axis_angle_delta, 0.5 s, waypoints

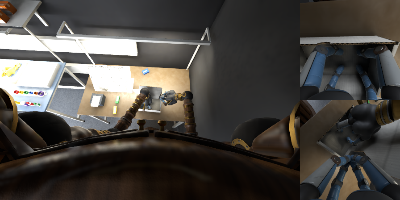R 485 -103 145, 24 59 -77, 97 -14 20, 0, tips 0 -8 179, 9 2 180, -1 11 180, -10 1 180. L 467 54 18, 0 0 -100, -63 77 0, 64, tips 0 42 176, 42 1 176, 0 -42 176, -42 1 176. Base. Head 2 69. Camera 87 0 1112, 36 1 -93, 3 -100 0

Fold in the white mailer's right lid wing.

right position: 0.8 2.7 0.1; rotation: -0.39 -0.85 -0.34 21.8; thumb: 0.0 0.5 -0.4; index: -0.8 0.0 -0.6; middle: -0.1 -0.9 -0.6; ring: 1.0 0.1 -0.6
left position: -0.3 0.2 -1.1; rotation: -0.80 0.39 -0.46 0.4; gripper: 7.8; thumb: 0.0 0.7 0.2; index: 0.6 -0.1 0.3; middle: 0.0 -0.6 0.2; ring: -0.7 -0.1 0.2
base: 0.0 0.0 0.0
head: -0.1 0.0
